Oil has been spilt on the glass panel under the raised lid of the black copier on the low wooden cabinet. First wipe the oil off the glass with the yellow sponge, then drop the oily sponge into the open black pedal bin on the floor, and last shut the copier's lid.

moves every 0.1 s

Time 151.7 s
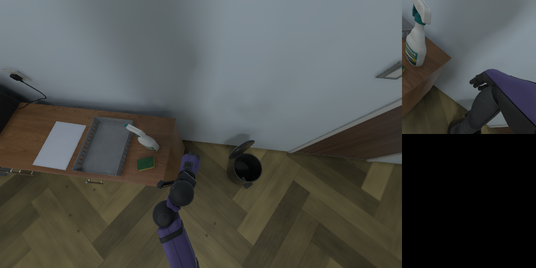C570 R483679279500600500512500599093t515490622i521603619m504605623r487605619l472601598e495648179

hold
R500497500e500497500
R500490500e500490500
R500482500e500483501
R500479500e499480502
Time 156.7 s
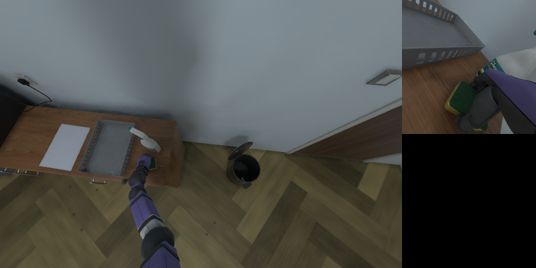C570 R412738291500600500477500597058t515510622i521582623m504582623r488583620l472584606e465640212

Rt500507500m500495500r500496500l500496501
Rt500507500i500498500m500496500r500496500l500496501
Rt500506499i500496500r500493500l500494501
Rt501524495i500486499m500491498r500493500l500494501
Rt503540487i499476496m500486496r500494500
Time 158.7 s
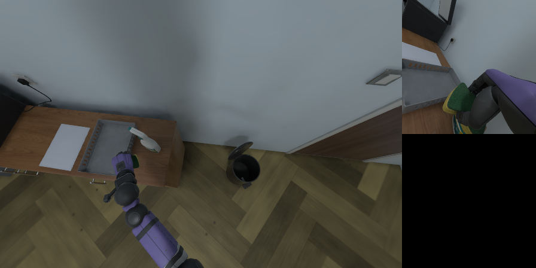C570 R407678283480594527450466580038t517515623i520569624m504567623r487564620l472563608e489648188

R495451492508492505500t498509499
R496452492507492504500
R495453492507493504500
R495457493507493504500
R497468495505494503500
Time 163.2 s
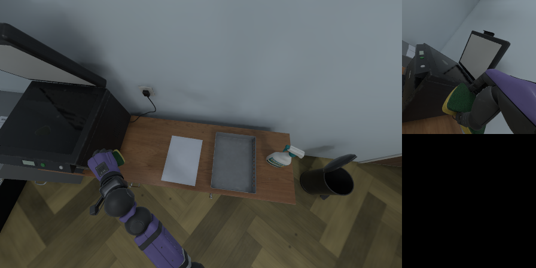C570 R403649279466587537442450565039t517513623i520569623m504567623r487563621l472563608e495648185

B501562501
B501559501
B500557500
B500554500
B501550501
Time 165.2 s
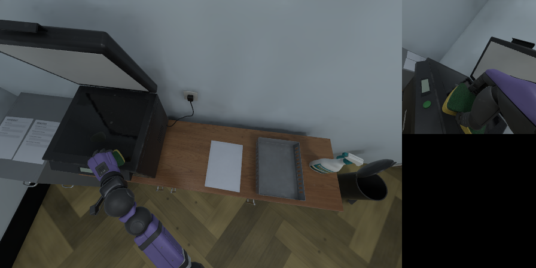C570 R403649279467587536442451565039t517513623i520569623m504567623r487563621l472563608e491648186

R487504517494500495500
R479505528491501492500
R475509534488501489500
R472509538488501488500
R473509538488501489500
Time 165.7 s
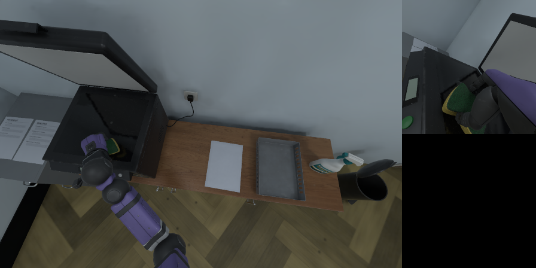C570 R392654296484597519437475573039t517513623i520569623m504567623r487563621l472563608e474644207

R473510535487500489500
R474511532488500489500
R478513519491500492500
R482515505494499494500
R483513497496497496500
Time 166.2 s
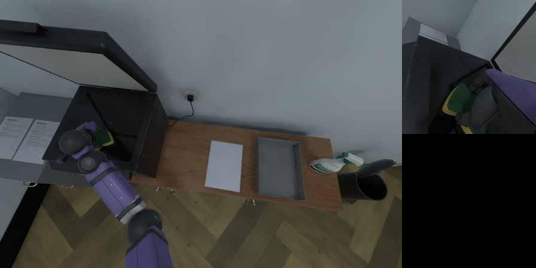C570 R380661306499600501434499575039t516513623i520568623m504567623r487563621l472563608e457632226

R479507495498496498500
R478505499
R478504505500499500500
R483503514
R492502520501501501500
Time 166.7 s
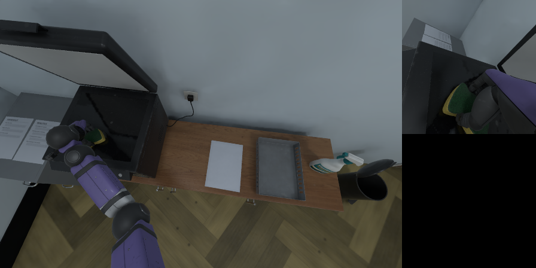C570 R370661309501600500431501573040t516512623i520568623m504566623r487563621l472563608e449624231

R503502523501503501500
R512503520500504501500
R520503513500504500500
R524503505501503500500
R523503493
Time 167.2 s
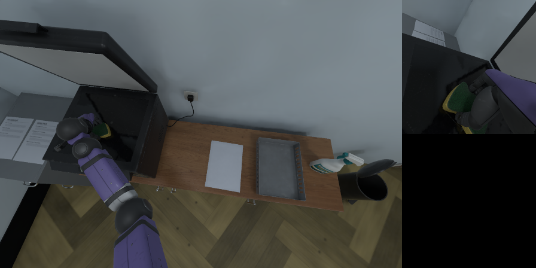C569 R377661316500600500436500576039t517514623i520568623m504567623r487563621l472563608e451623234

R519503485
R511503478500499500500
R501503476500498500500
R491503479499497500500
R482502485499496500500
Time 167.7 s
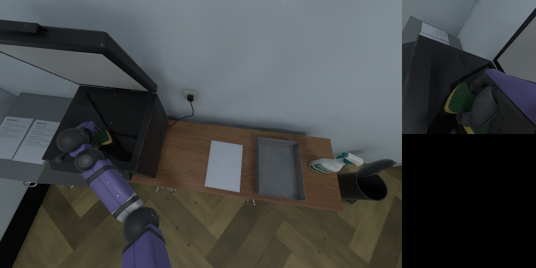C569 R378662306500600500433500574038t516514623i520568623m504567623r487563621l472563608e455630227

R479502495500496500500
R478502504
R484502514
R491502520500501501500
R503502522500503501500
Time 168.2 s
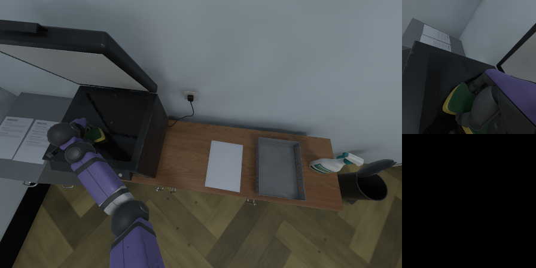C570 R370661311500600500432500573039t517513623i520568623m504566623r487563621l472563608e449623233

R511502520501504500500
R519503513501504500500
R524502505500504500500
R524503494
R519503485
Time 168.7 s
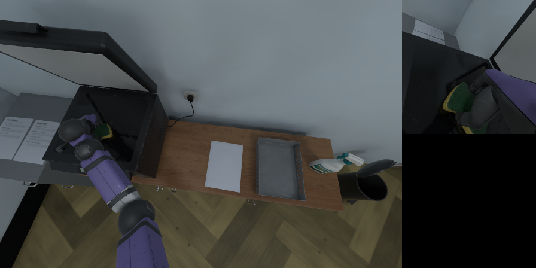C569 R379661314500600500436500577039t517514623i520568623m504567623r487563621l472563608e452625233

R511503479500499500500
R501503476500497500500
R490503479500496500500
R483502484500496500500
R479502494500497500500
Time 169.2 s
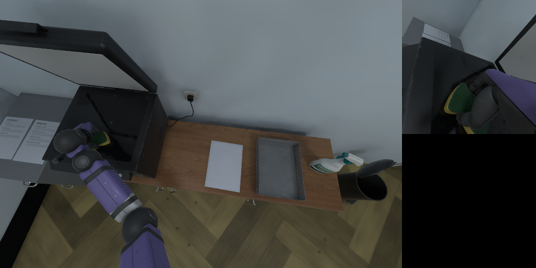C570 R376662305501600500432500573038t515514623i520568623m504566623r487563621l472563608e454629227

R478502504500498500500
R483502514
R491502520500501501500
R503502523500503501500
R511502521501504501500
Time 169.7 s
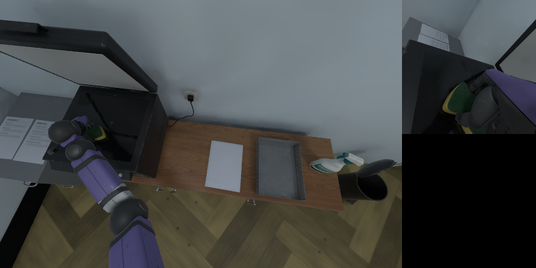C569 R371661314500600500433500574039t517513623i520568623m504566623r487563621l472563608e448622234

R519503513501504500500
R524502505500504500500
R524503494
R520503485
R511502478500499500500
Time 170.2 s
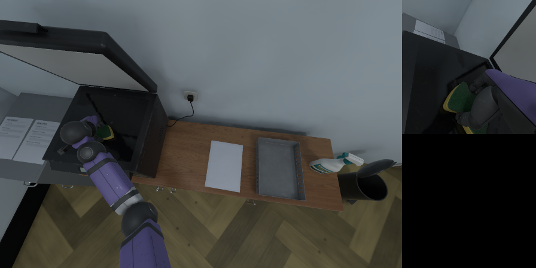C569 R381661312500600500436500577038t517514623i520568623m504567623r487563621l472563608e454627231

R503501475501497501500
R501494475505497504500
R503486476508498508500
R507480476511498511500
R513479477513499512500
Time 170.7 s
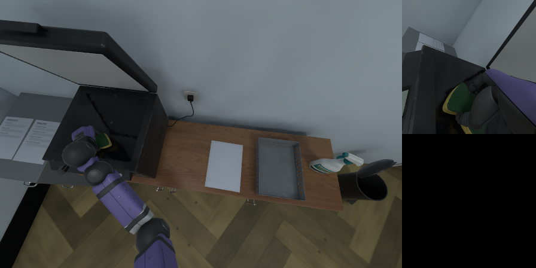C569 R382655300487598514434481572039t516514623i520568623m504567623r487563621l472563608e462637219

R525486471514500512500
R535493466513501512500
R542498462512501511500
R543498462511501510500
R544500462508501507500
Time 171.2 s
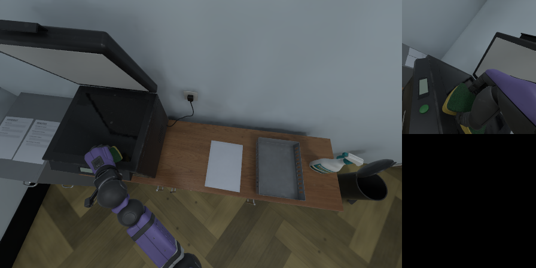C570 R401651281469588535441453566039t516514623i520568623m504567623r487563621l472563608e486648192

R543500462506501506500
R542500462505502505500
R540500463505502504500
R532500470504501503500
R523500479502501502500
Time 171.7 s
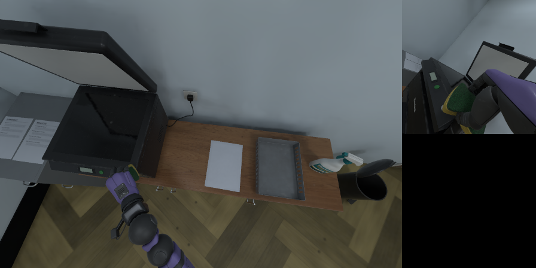C570 R421651263463582543447443563039t516514623i520568623m504567623r487563621l472563608e509644165

R511500490
R503500497
hold
hold
hold
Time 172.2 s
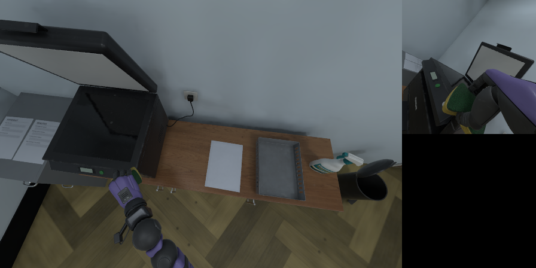C570 R423651261463582544447443563039t516514623i520568623m504567623r487563621l472563608e512643161

hold
B500499500
B500497499
B500493498
B500489496
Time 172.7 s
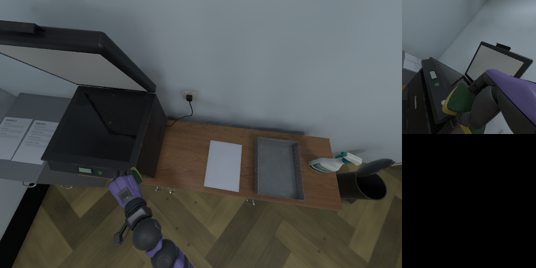C570 R423651261463582544447443563039t516514623i520568623m504567623r487563621l472563608e512643162

R501500500 B500484495
B500481495
B500477494
B500473492
B500470491
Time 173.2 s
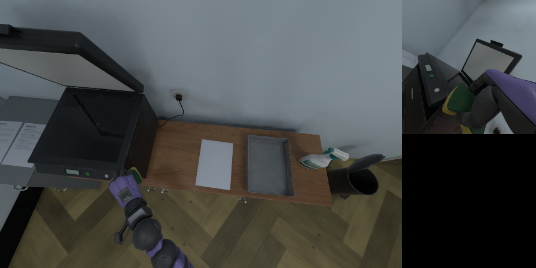C570 R423651261463582544447443563039t516514623i520568623m504567623r487563621l472563608e511643162

B501466490
B501463489
B501459488
B502456487
B502453486
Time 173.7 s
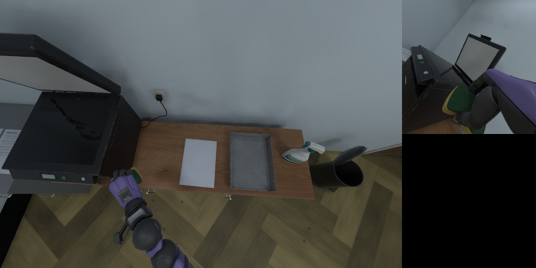C569 R423651261463582544447443563039t516514623i520568623m504567623r487563621l472563608e510643162

B502450485
B504447485
B505444484
B505442483
B506439482
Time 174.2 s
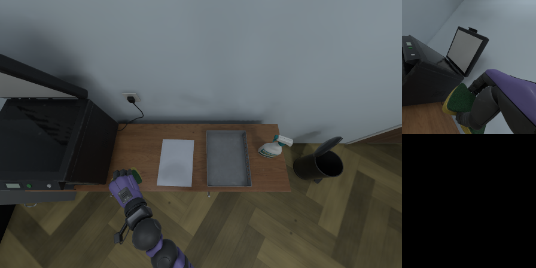C570 R423651261463582544447443563039t516514623i520568623m504567623r487563621l472563608e509643162

B507437482
B509435481
B510433481
B511431480
B512430480
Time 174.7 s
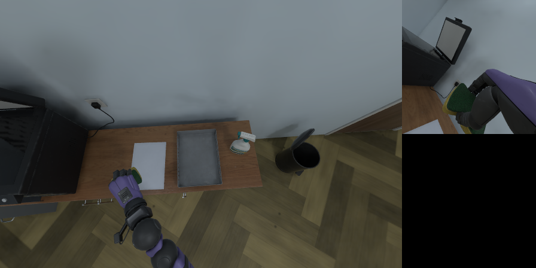C570 R423651261463582544447443563039t516514623i520568623m504567623r487563621l472563608e508643161

B513429480
B515429479
B517428479
B518427479
B519427478
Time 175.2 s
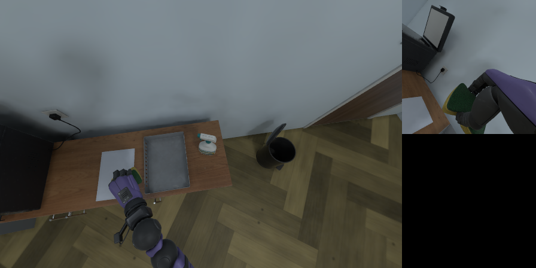C570 R423651261463582544447443563039t516514623i520568623m504567623r487563621l472563608e508643161

B520427478
B521428479
B522429479
B523429479
B524430479
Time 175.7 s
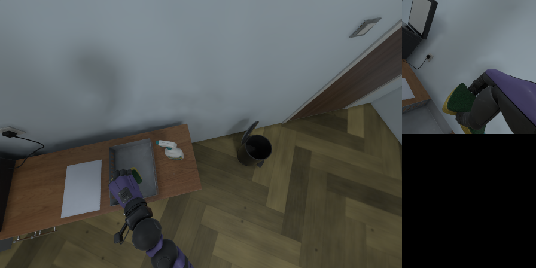C570 R423651261463582544447443563039t516514623i520568623m504567623r487563621l472563608e508643161

B525432479
B526434479
B526435480
B527437481
B527439481
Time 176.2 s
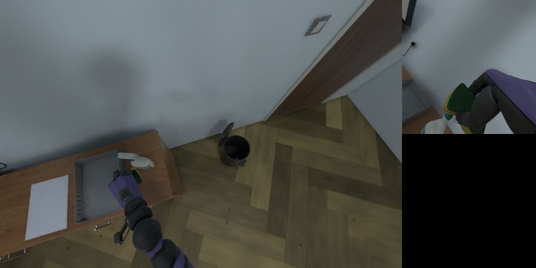C569 R423651261463582544447443563039t516514623i520568623m504567623r487563621l472563608e509643160

B526441481
B527444482
B527447483
B526449483
B525452484
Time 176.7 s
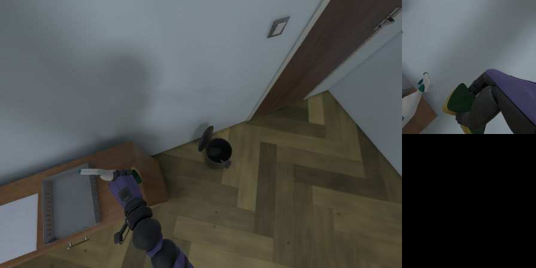C570 R423651261463582544447443563039t516514623i520568623m504567623r487563621l472563608e509643160

B524455485
B524458486
B523461487
B521463487
B520466488
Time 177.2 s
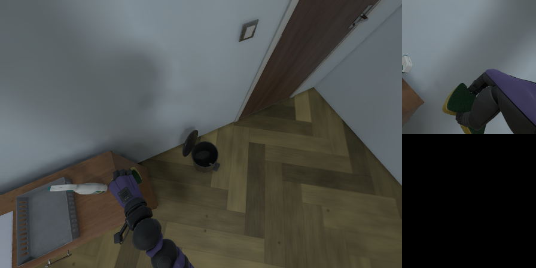C570 R423651261463582544447443563039t516514623i520568623m504567623r487563621l472563608e510643161

B519470490
B517474491
B515476491
B513479492
B511483494
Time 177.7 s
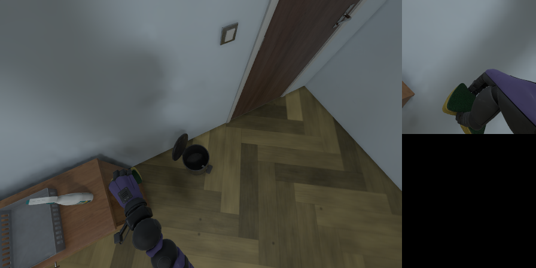C570 R423651261463582544447443563039t516514623i520568623m504567623r487563621l472563608e511643161

B509486495
B508489496
B506492497
B503495499
hold
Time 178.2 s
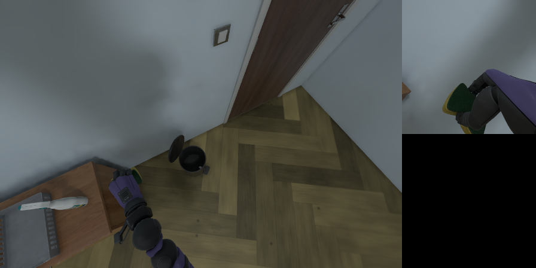C570 R423651261463582544447443563039t516514623i520568623m504567623r487563621l472563608e512643161

hold
hold
hold
R502506505499501499500
R505513511498503498500
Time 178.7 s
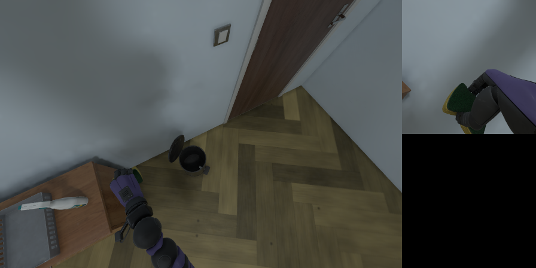C570 R424653263465583543447444564039t516514623i520568623m504567623r487563621l472563608e512643161

R509522519496505498500
R512530526495507497500
R514535531494508496500
R515538532493508495500
R516538532493508495500
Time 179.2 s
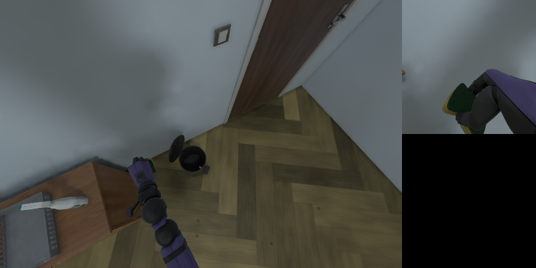C570 R431671278476589538453455576039t516514623i520568623m504567623r487563621l472563608e503646166

R517538532494508496500
R520538531494508496500
R522538530493509496500
R522537529493509496500
R523537528493508497500
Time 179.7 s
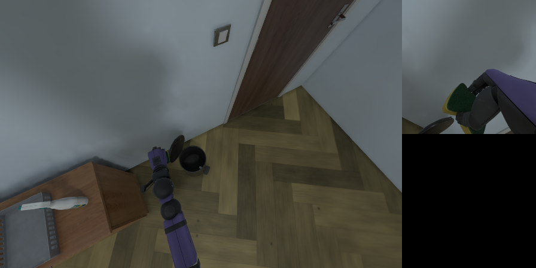C570 R443692294487595529464469588039t516514623i520568623m504567623r487563621l472563608e495648177

R524537528493508497500
R525537529493508497500
R525536528494508497500
R527536526493508497500
R529536524493508498500
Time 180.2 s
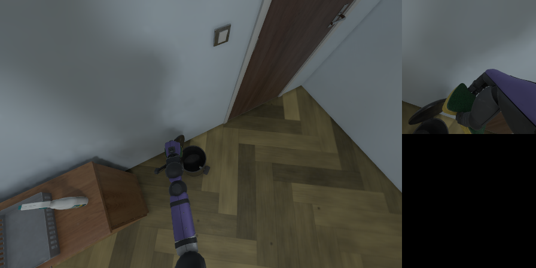C570 R458713309495599517476483596039t516514623i520568623m504567623r487563621l472563608e490648193

R531535524493508498500
R532536522493508498500
R531535523493508499500
R531534522493508499500
R529531520494508498500
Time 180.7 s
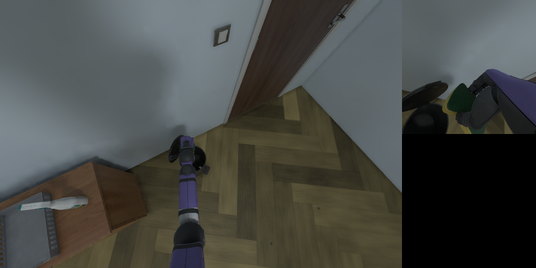C570 R475732321499600504491496600039t516514623i520568623m504567623r487563621l472563608e489643215

R522524514495506498500
R514516509496504499500
R507508504
hold
R499501498
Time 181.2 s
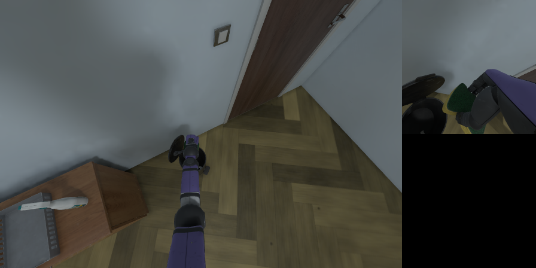C570 R481738324500600500496500600039t516514623i520568623m504567623r487563621l472563608e490638229

hold
hold
hold
R500501500
R500504500e500504499
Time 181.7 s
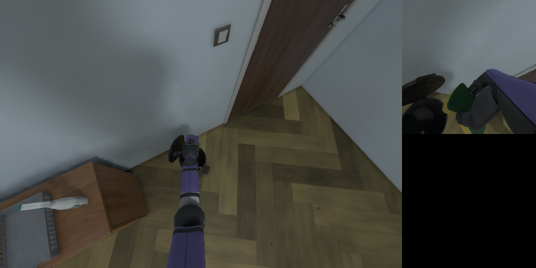C570 R481738324500600500496500600039t516514623i520568623m504567623r487563621l472563608e489637229

R500508500e500510499
R500513499e500514498
R500516500e500517499
R500520500e500519501
R500523500e500518504
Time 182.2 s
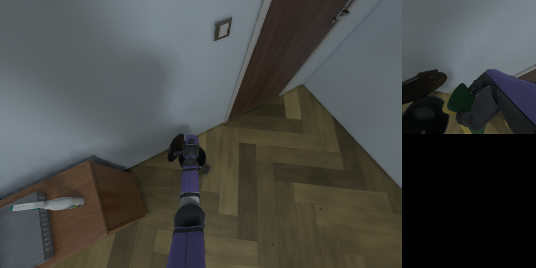C570 R481738324500600500496500600039t516514623i520568623m504567623r487563621l472563608e489636229

R500525501e499516508
R500523501e500518504
R500521500e500521501
R500521499e500521500
R500521500e500520500
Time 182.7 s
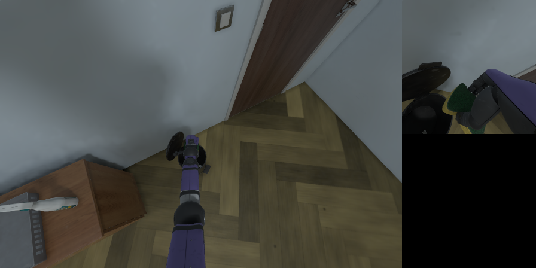C570 R481739324500600500496500600039t516514623i520568623m504567623r487563621l472563608e489635231

R500519501e500522498
R500520500e500522498
R500522499e500521500
R500521500e500521500
R500521500e500521500
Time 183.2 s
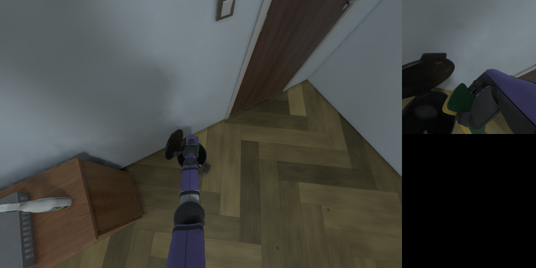C570 R481739324500600500496500600039t516514623i520568623m504567623r487563621l472563608e489635231

R500520500e500522499
R500520500e500521500
R500520500e500520500
R500521500e500519501
R500520500e500520500
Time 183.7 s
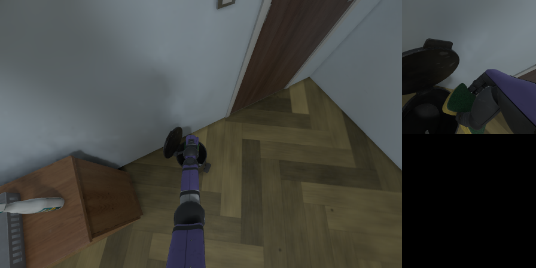C570 R481739324500600500496500600039t516514623i520568623m504567623r487563621l472563608e489635231

R500520500e500520500
R500519500e500521498
R500519500e500522498
R500521500e500521500
R500522500e500520501
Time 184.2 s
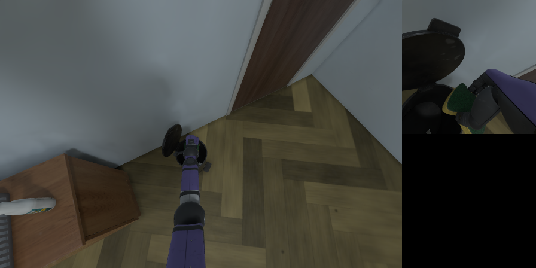C570 R481739324500600500496500600039t516514623i520568623m504567623r487563621l472563608e489635231

R500520501e500521500
R500520500e500521499
R500521500e500521500
R500520500e500522499
R500517500e500523495
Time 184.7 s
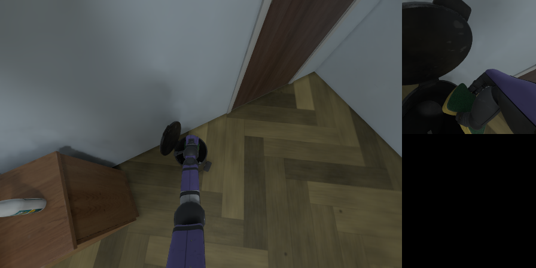C570 R481739324500600500496500600039t516514623i520568623m504567623r487563621l472563608e489636231

R500514500e500524492
R500510500e500518495
R500506500e500508498
hold
R500501500
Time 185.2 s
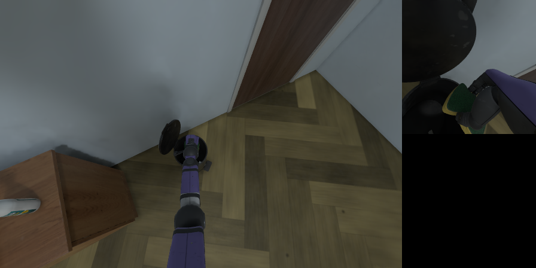C570 R481737324500600500496500600039t516514623i520568623m504567623r487563621l472563608e490638228

hold
hold
R500499500t499508499i501500500m500501500r500500499l500502500
R500498500t498497501i501513500m500515502r500515502l499514500
R500498499t499482500i501528497m500531501r500528502l499531494
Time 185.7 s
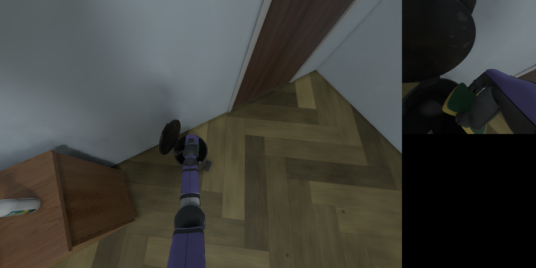C570 R481737324500600500496500600052t516509624i521577624m503576625r487573622l471572608e490638228

R499496499t499480499i500530496m501533499r501535499l498531493
R498491498501499500500t500482498i500523495m501523498r501528496l499523492
R497484496502499500500t500491498i500510497l501511495
R495473491502499500500m500503499r500505498l502505497
R493463488503498501500
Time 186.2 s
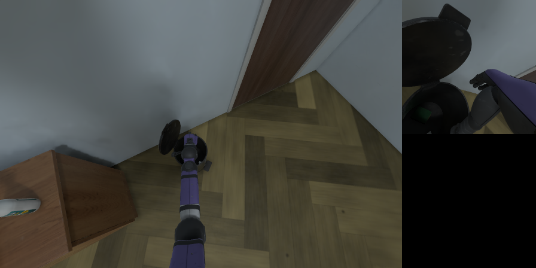C570 R479727321500600503494497600093t515490622i522604619m504605623r488606619l471601599e490642218

R491456486504497501500
R491452486504497500500
R491451486504498500500
R490451486505497501500
R488454482505496501500
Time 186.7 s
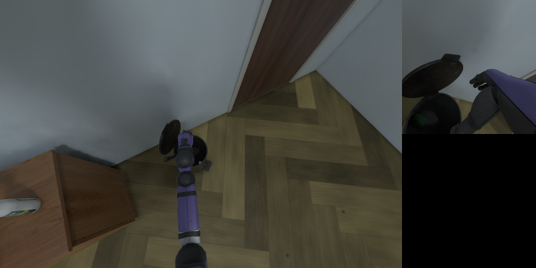C570 R474701314499599512489488599093t515490622i522604619m504605623r488605619l472601599e490647199

R486458478506496501500
R482462473507494502500
R480465469507493502500
R479467467508493502500
R478468466508492503500
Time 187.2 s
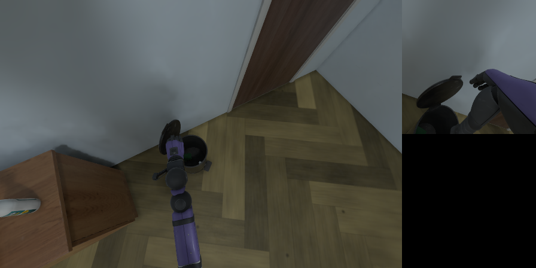C570 R463680298494597525478474594093t515490622i522604619m504605623r488605619l472601599e493648181

R478468466508492503500
R478468467508492503500
R478469468508493502500
R480471470508493502500
R485478477506494502500
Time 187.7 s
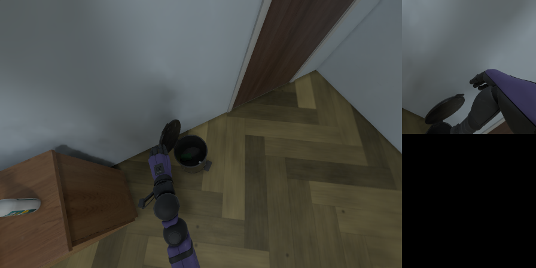C570 R451663281486591538467460585093t515490622i522604619m504605623r488605619l472601599e499645164

R490486485503496502500
R494493494502498501500
R498498498
hold
hold
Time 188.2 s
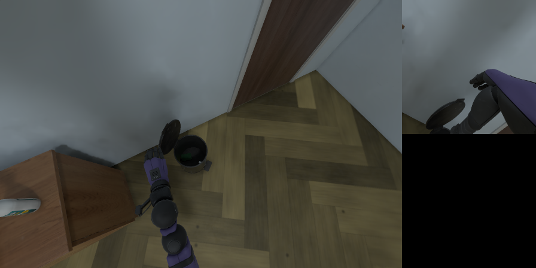C570 R449661278484590540465457583093t515490622i522604619m504605623r488605619l472601599e502644161

hold
R500499500
R500495500e500495501
R500491500e500491501
R500488500e500487501
